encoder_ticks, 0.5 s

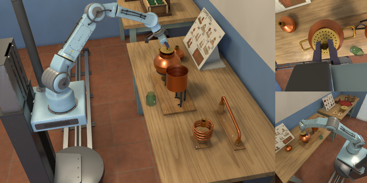R joints -41 46 -33 76 8 43 -1, 708 241 251, 48 -1 -88, 0 -100 1, 17. Torso joints 490. Base. Camera 335 -1336 1176, 9 78 -62, 99 -15 -6
1577,2573,1678,2909,2139,2534,2039,17,490,0,0,2048

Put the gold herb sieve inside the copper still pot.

1580,2576,1687,2931,2156,2494,2045,9,490,0,0,2048
